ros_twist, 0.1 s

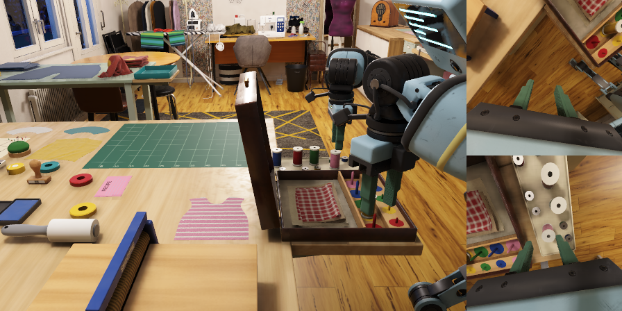R 429 -199 94, 0 -1 -100, 1 -100 1, 46. L 455 300 182, 0 -1 -100, -84 -54 0, 42. Base. Camera 652 885 523, 7 -91 -40, -100 -6 -3

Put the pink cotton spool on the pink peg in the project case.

right_twist: {linear: {x: 0.002, y: -0.016, z: -0.104}, angular: {x: 0.00, y: 0.00, z: 0.00}}
right_gripper: {position: 0.046}
left_twist: {linear: {x: 0.000, y: 0.000, z: 0.000}, angular: {x: 0.00, y: 0.00, z: 0.00}}
left_gripper: {position: 0.042}
cmd_vel: {linear: {x: 0.000, y: 0.000}, angular: {z: 0.00}}
